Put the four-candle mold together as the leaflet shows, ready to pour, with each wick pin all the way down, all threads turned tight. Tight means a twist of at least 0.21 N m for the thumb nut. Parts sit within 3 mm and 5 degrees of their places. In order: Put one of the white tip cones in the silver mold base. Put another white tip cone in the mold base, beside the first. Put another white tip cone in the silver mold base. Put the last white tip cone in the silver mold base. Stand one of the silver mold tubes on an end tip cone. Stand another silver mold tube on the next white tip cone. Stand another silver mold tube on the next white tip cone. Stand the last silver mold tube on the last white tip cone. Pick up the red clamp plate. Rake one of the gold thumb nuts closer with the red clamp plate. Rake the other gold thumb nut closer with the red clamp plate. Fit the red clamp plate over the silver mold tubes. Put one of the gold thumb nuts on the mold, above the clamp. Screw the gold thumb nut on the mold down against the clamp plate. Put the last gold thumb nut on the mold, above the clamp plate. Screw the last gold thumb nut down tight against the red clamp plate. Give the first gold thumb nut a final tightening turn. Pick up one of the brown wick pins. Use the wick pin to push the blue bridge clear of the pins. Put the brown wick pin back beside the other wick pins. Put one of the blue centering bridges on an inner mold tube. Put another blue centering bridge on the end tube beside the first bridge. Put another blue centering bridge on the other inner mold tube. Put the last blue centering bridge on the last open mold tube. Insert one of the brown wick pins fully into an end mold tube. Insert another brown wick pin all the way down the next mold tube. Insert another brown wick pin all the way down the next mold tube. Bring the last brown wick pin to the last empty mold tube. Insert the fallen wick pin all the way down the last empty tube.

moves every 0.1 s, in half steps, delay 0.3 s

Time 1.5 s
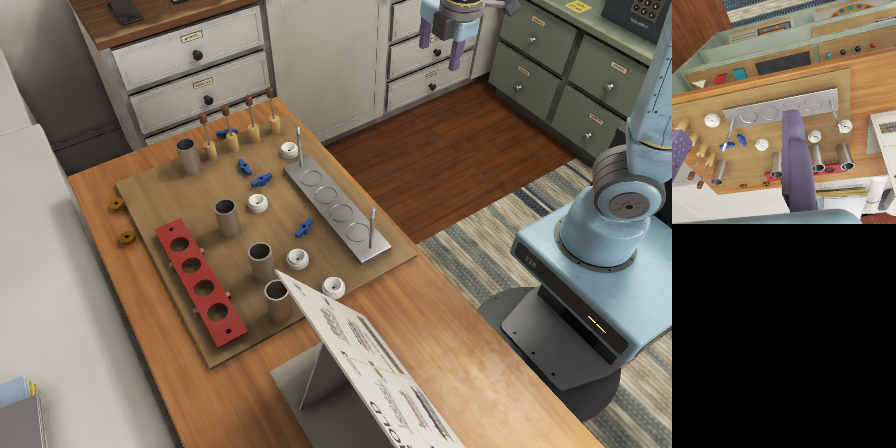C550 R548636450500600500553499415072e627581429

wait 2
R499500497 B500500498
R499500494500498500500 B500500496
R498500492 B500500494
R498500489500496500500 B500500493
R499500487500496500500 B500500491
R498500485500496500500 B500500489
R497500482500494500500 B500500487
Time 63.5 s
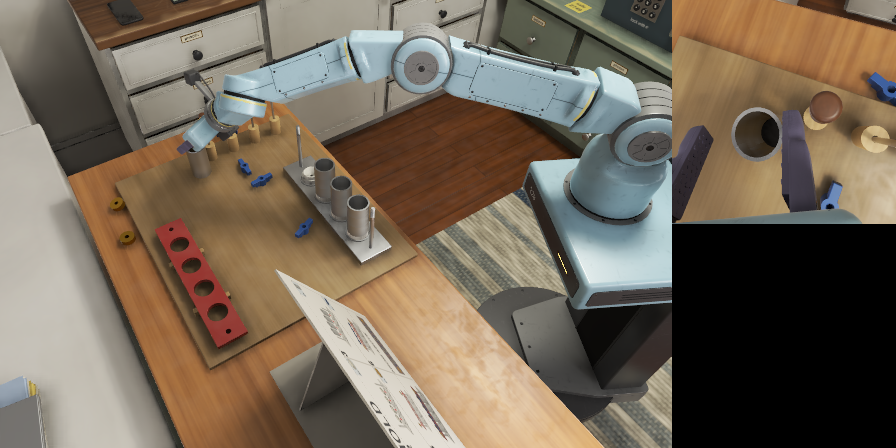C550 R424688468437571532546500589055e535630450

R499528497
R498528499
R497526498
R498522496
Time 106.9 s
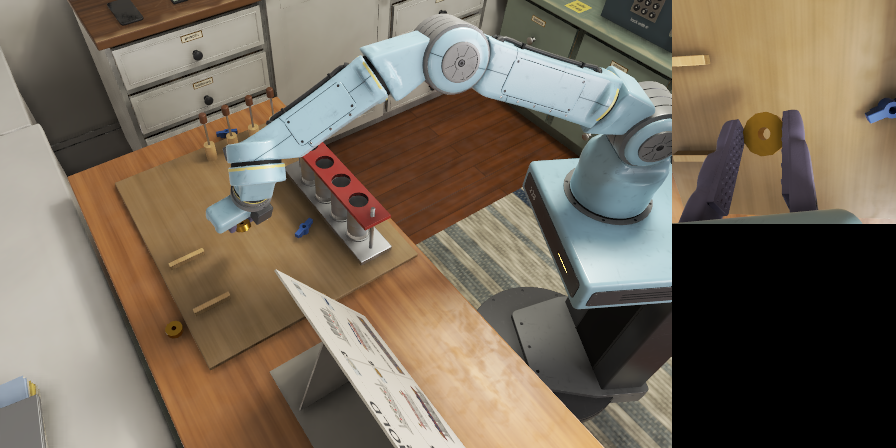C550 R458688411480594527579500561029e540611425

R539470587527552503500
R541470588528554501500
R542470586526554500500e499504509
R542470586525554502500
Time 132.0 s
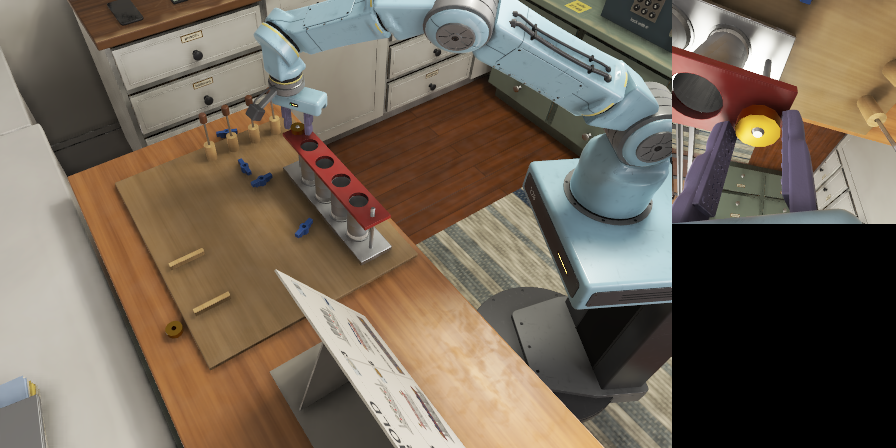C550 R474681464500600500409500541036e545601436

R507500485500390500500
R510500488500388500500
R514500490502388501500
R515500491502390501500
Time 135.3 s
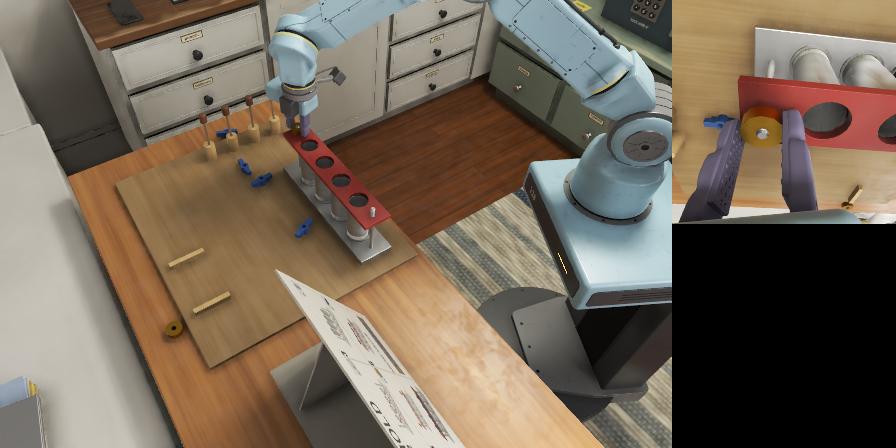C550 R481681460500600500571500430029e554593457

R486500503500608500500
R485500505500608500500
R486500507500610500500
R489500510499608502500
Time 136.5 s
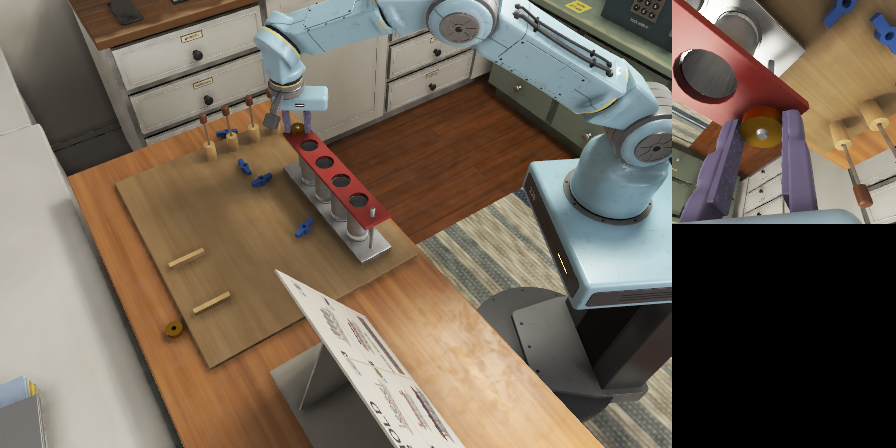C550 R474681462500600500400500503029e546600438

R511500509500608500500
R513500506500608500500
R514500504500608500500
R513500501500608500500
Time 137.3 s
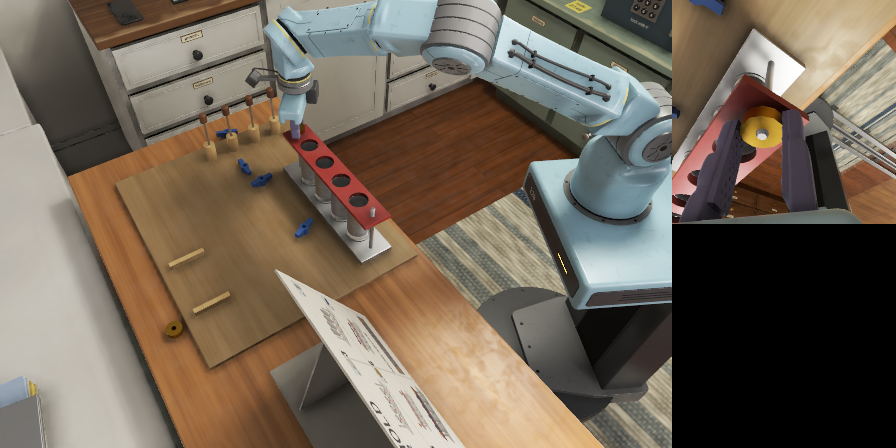C550 R478681466500600500520500598029e544604425

R500502504500482500500
R495502504500456500500
R489500502501428498500
R486498500501402498500
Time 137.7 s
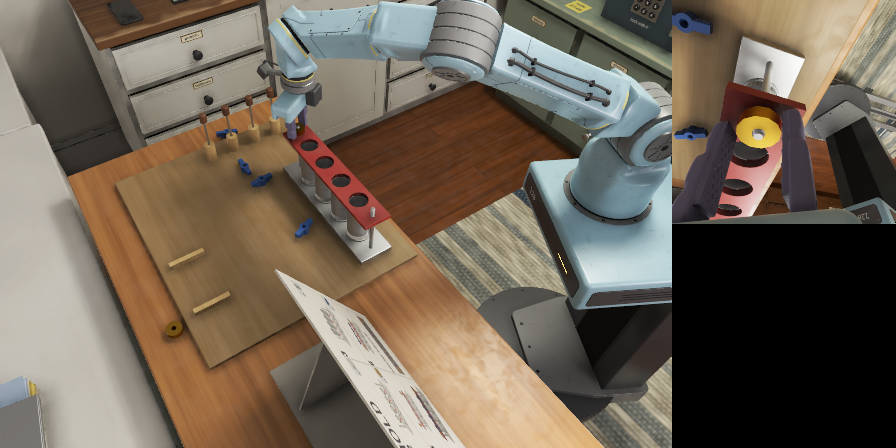C550 R479681466500600500542500591036e544605422

R483498496500390500500
R484500495500388500500
R485500493500386500500
R488500490500388500500
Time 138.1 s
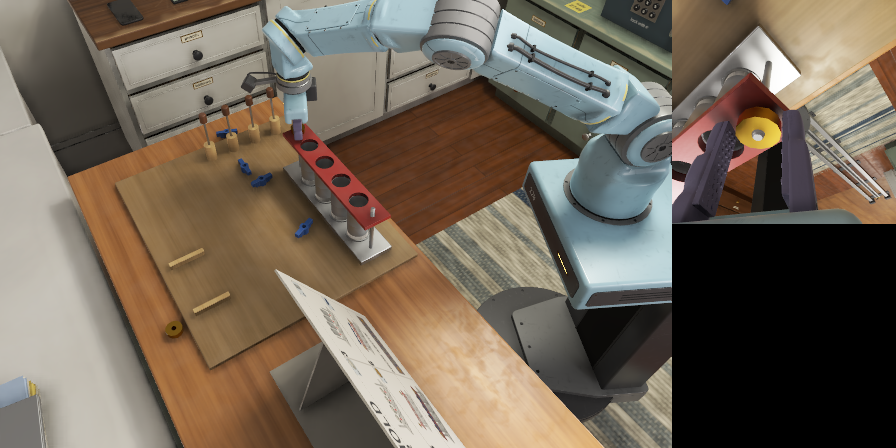C550 R477681467500600500481500598036e544604428

R491500487501390498500
R494500484501390498500
R496500483500388500500
R501500484500386500500
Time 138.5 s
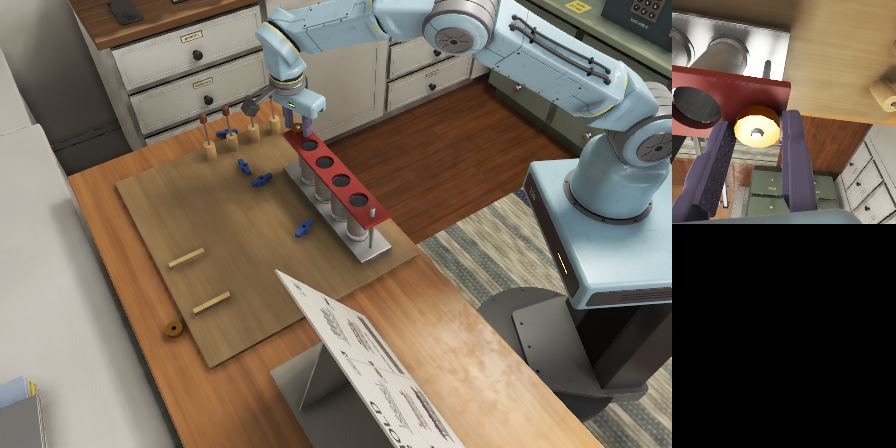C550 R474681465500600500418500558036e545602435

R505500484500390500500
R508500484500388500500
R510500488502388501500
R512500489502388501500
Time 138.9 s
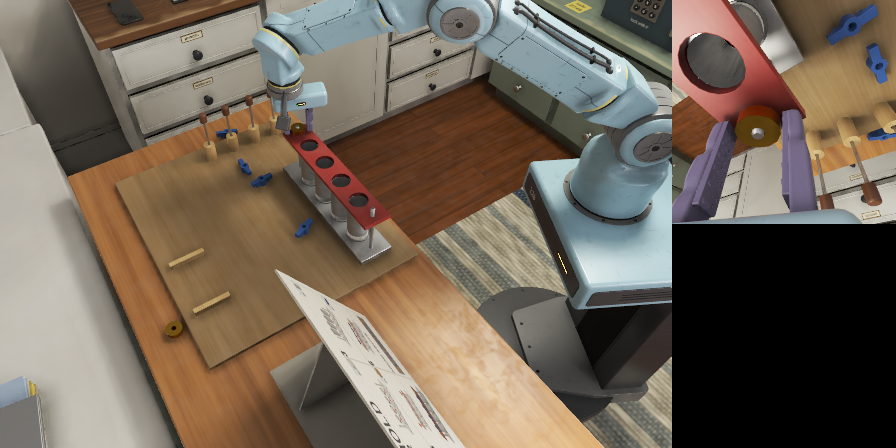C550 R474682461500600500406500466036e546600440

R514500493501390498500
R517500496501390498500
R517500499500388500500
R518500502500388500500
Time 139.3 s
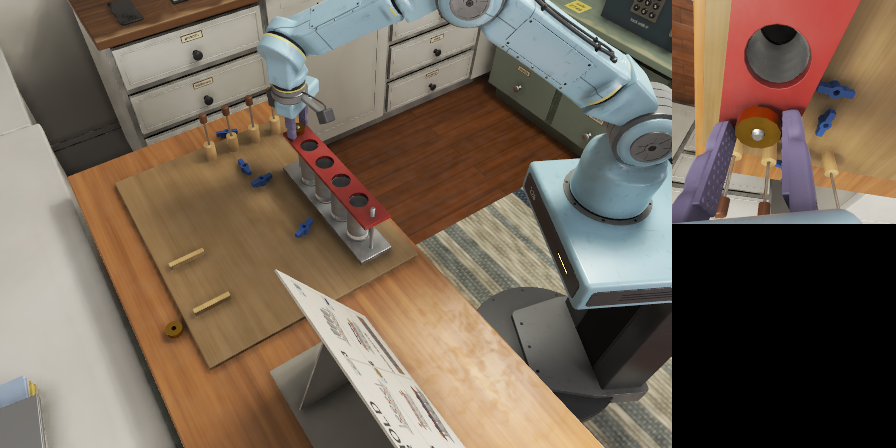C550 R476682459500600500464500407036e549596445

R515500507502388501500
R513500509502390501500
R511500509501408498500
R506500509501432498500
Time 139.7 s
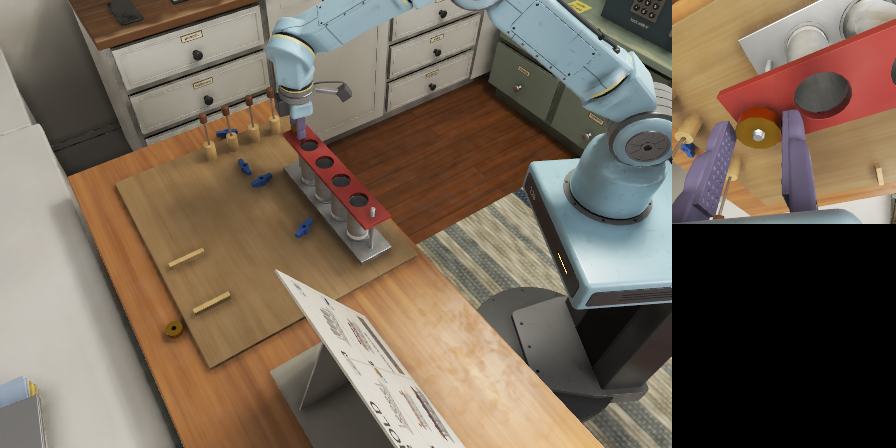C550 R480682459500600500547500411036e553593452

R503500507500460500500
hold
R500500500
hold
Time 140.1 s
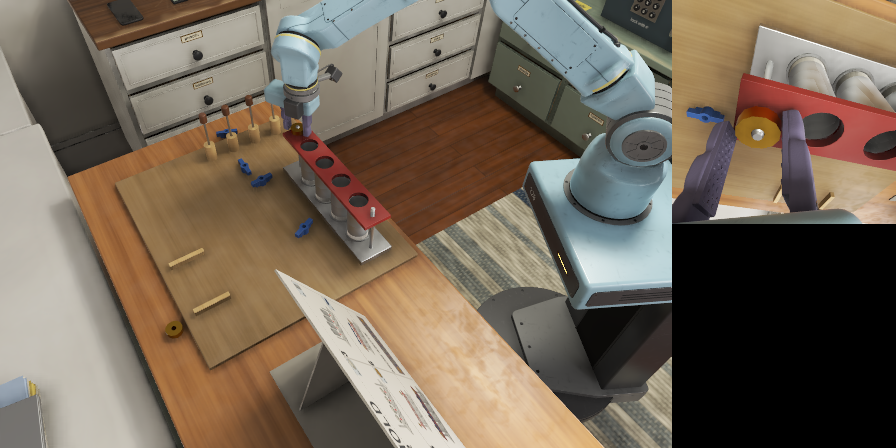C550 R482682461500600500590500456036e555593459

R500500500500500500500
R499500502500492500500
R496500502500484500484
R496500502500488500500
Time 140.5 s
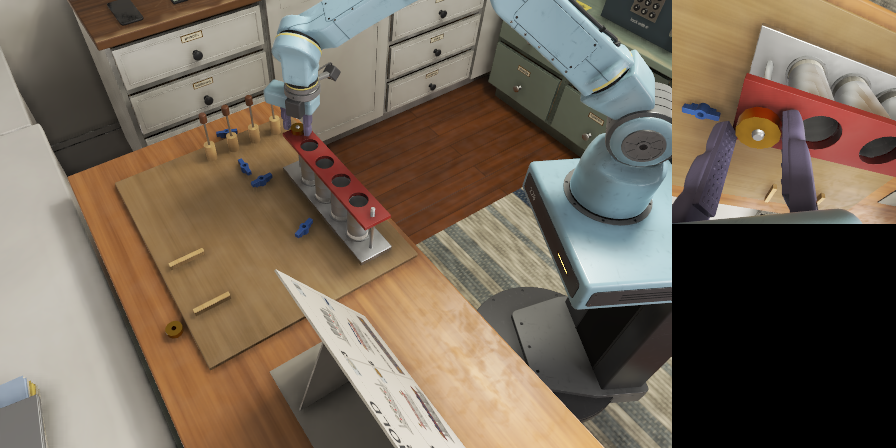C550 R482682461500600500591500458036e555593459

R499500502
hold
hold
hold
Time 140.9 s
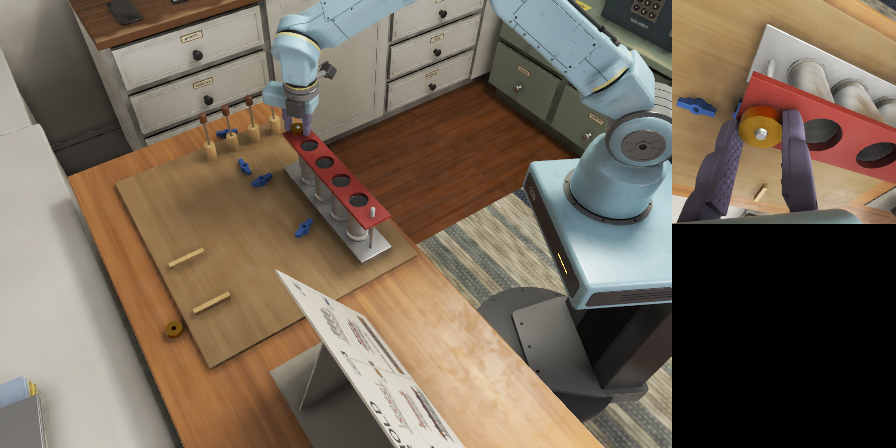C550 R481682461500600500594500465030e555593460

hold
R498500499500518500500
R498500496500542500500
R494500494500572500500
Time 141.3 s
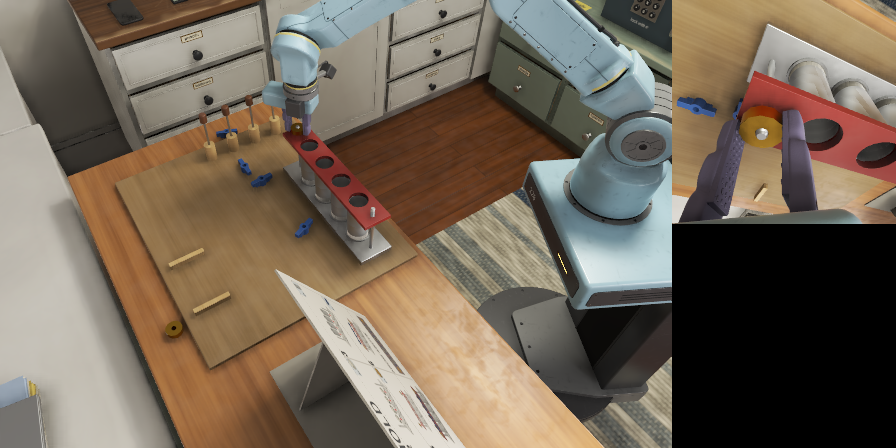C550 R481682461500600500594500465029e555593460

R493500493500596500500
R490500494499606502500
R489500495499608502500
R488500497500608500500
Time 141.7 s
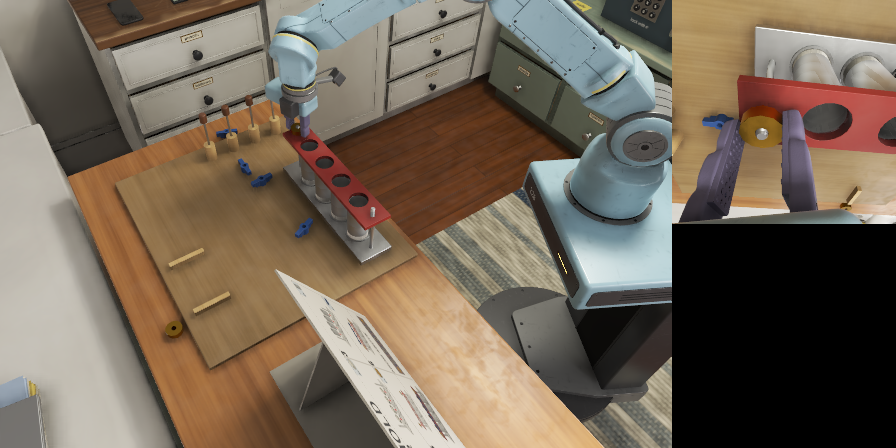C550 R480682460500600500572500431029e554593457

R487500501498608499500
R488500504498608499500
R490500505500608500500
R490500508500610500500
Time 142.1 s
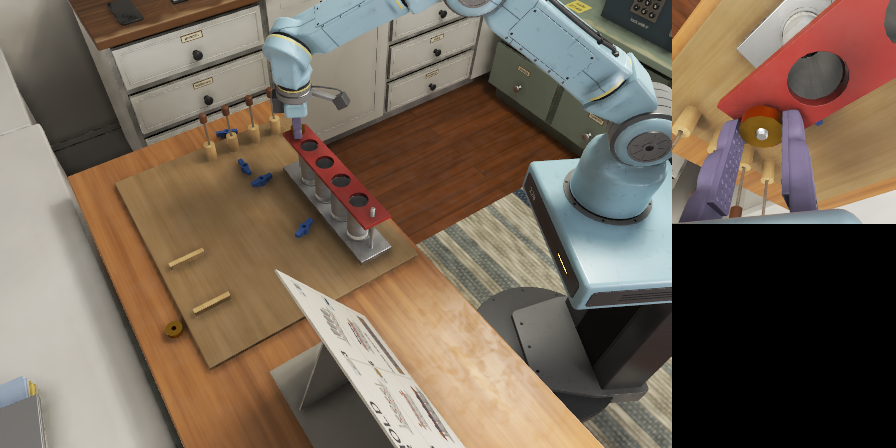C550 R478682459500600500498500400029e551594449

R492500509499608502500
R495500511499608502500
R497500512499608502500
R500500512499608502500
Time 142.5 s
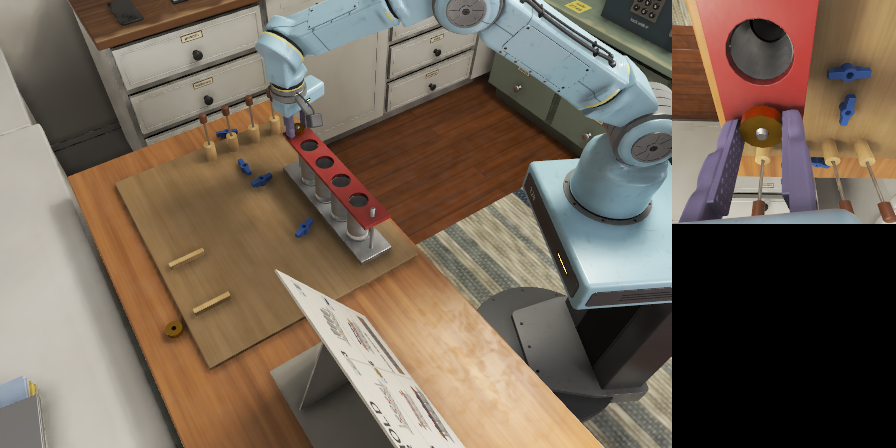C550 R475682460500600500425500434029e548597443

R501500513499610502500e494508484
R504500512499610502500
R507500512499610502500
R509500508499608502500
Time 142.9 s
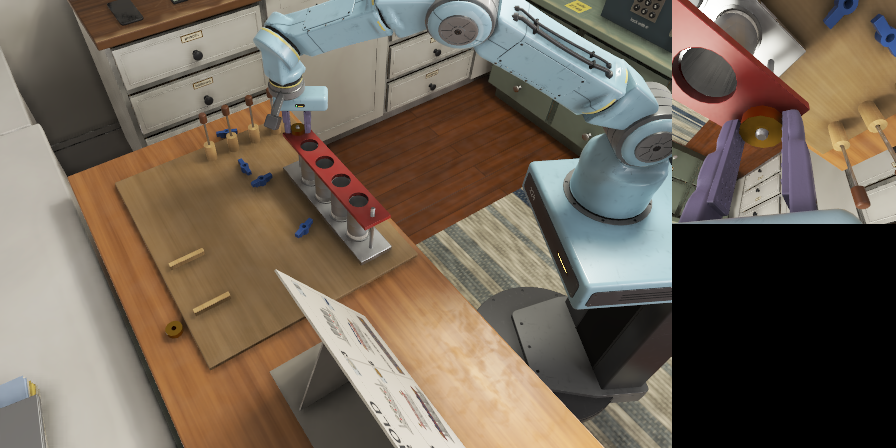C550 R474682463500600500400500501029e546600438

R510500506499608502500
R511500505499606502500
R513500501500606500500
R512500500500590500500
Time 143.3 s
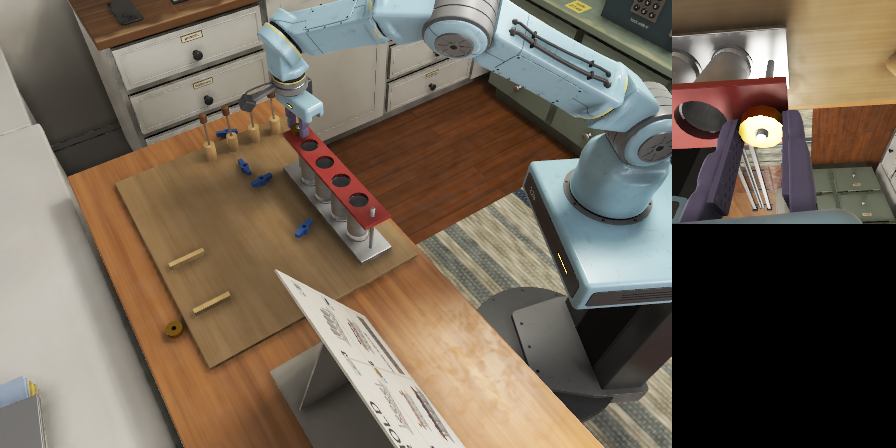C550 R476682465500600500442500582029e545602433

R508500498500568500510
R504500500500538500507
R502500504500514500500
R502500504
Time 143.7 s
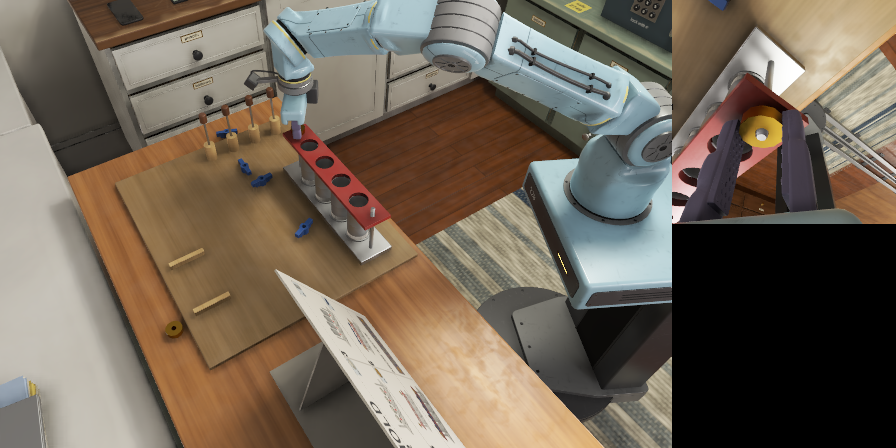C550 R478682466500600500510500599029e544604426

hold
hold
hold
hold
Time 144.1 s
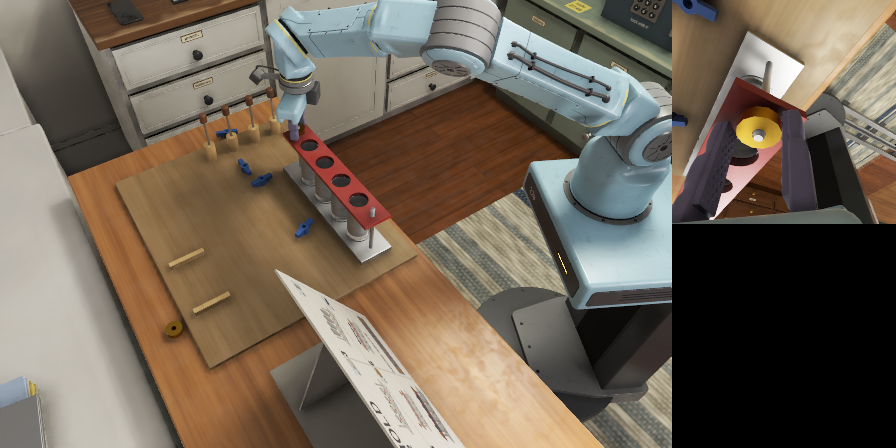C550 R479682467500600500522500598036e544605425

R501496503
R501488503
R501468503
R498446496499500502506
R486440477498498506500
R472452454500494512500
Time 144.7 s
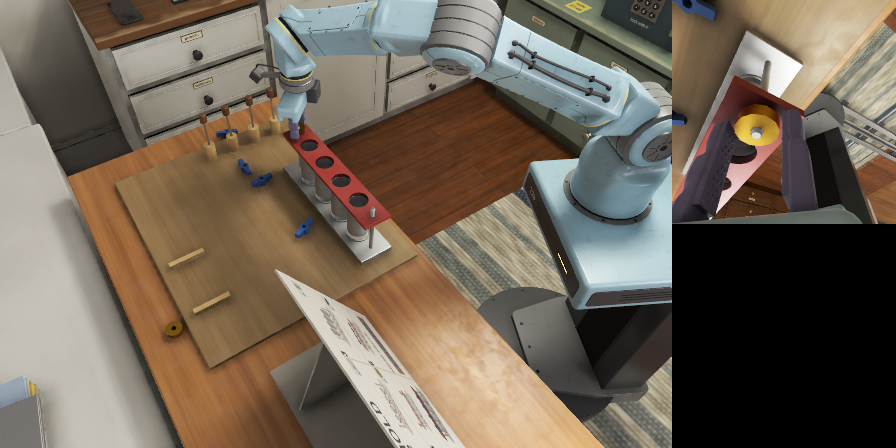C550 R479681467500600500522500598036e544604425

R461488430501492517500
R452518415501490520500
R448534407502490523500
R447536409501490524500
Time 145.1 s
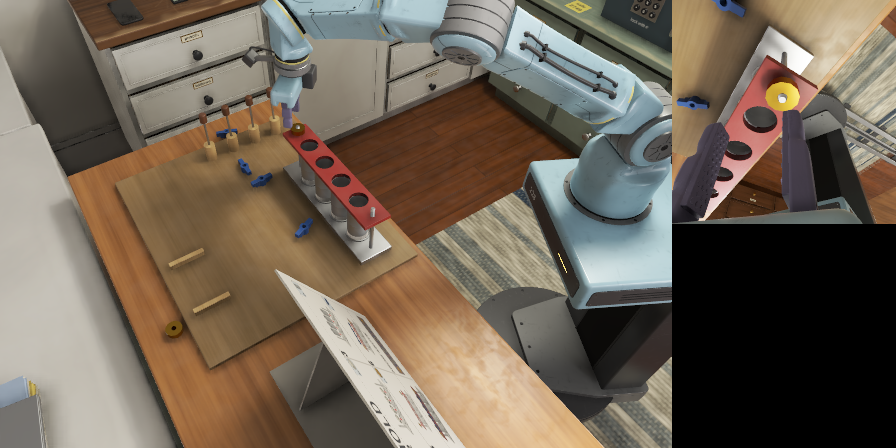C550 R476669462495600499520502598042e547599423

R447536409501488524500
R448534410501490524500
R448534407501490524500
R448534407499488523500
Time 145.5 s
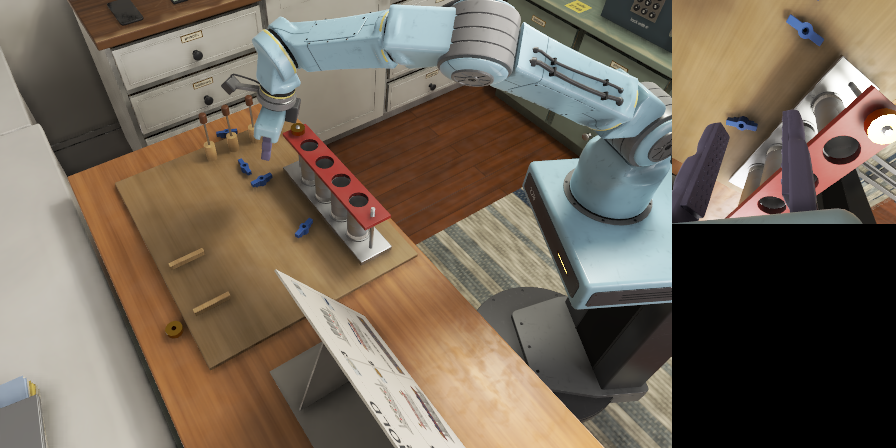C550 R465675442479598499512503599042e548601412

R447534409499488523500
R447536409501490524500
R447534404501490524500
R448534407501490524500
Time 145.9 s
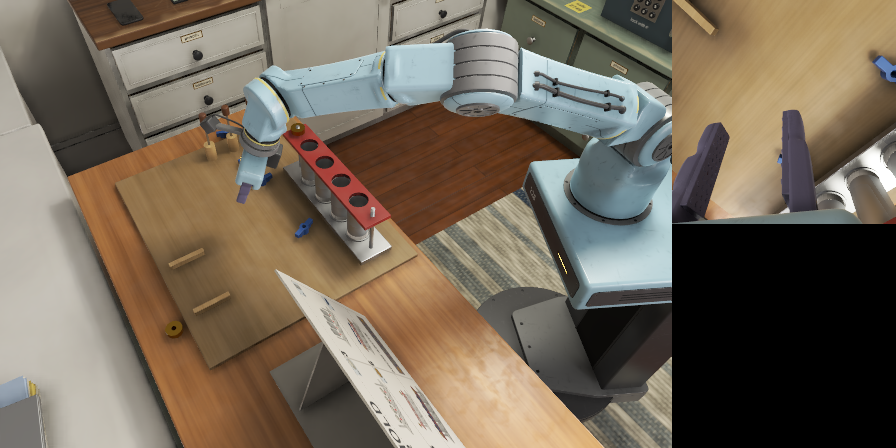C550 R454682422462593497503505600042e547608403

R447534409501488524500
R446534406501488524500
R448534407501490524500
R448532407501490524500
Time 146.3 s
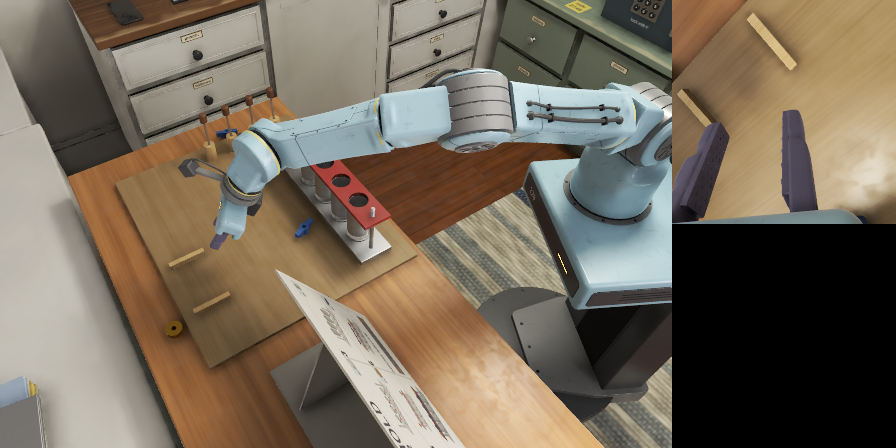C550 R444689404449586494495504600042e545618395

R449530413499490523500
R454528420500490522500
R467530443499492516500
R483532468499494509500
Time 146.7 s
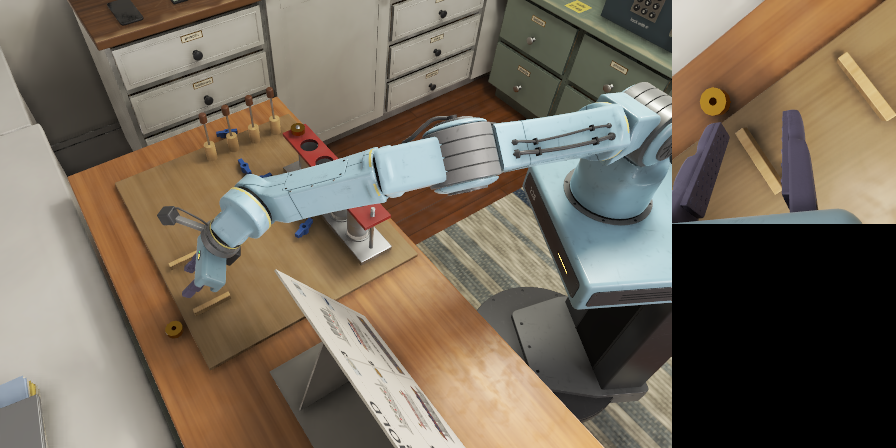C550 R432697381434574490486502599042e543634390

R491522487
hold
hold
R499500502499500502500
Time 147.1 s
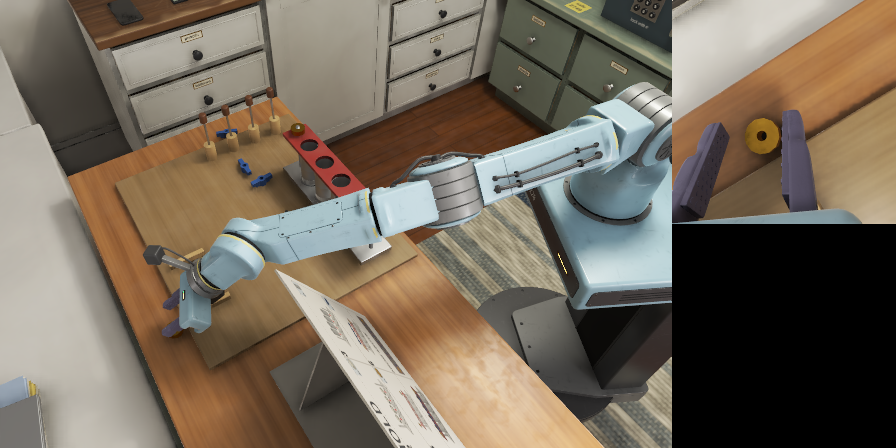C550 R425703368427567486481500598042e540651391

hold
R500500500
R500498500500500500497
R502506497502498501500
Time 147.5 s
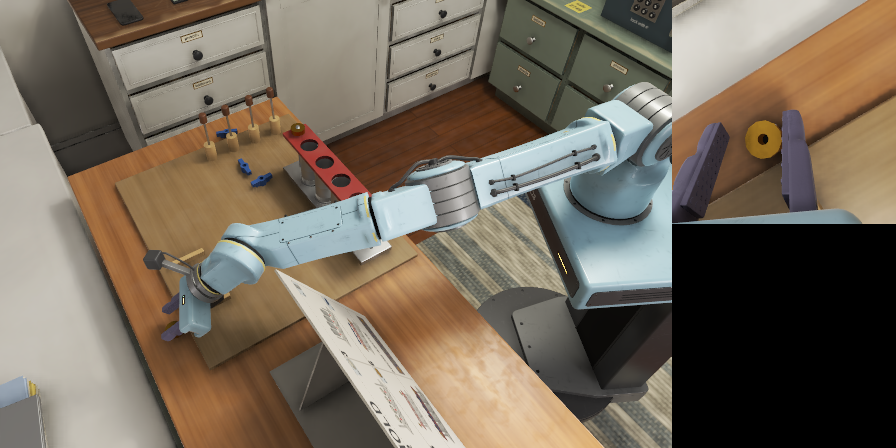C550 R424705367426566485480500598042e540653392

R507514493
R508520491
R504520493500498500500
R501518498
